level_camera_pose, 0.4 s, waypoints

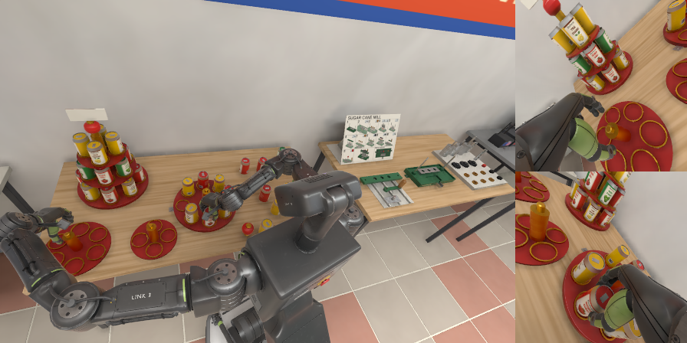R -58 889 574, 1 100 0, -72 0 69, 45, tips 15 15 124, 24 75 125, 6 75 125, -10 42 57, -22 41 52. L -531 833 417, 0 100 -1, 18 -1 -98, 64, tips 15 -7 125, 24 -86 126, 7 -86 125, -10 -40 66, -21 -39 59. Base. Camera 972, 12 71 69, 99 -17 0
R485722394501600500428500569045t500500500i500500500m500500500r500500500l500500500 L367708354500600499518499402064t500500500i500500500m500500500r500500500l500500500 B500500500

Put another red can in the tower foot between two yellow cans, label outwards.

R485722394501600500428500569062t501490500i500511500m500511500r500499502l500499502 Ll499500500
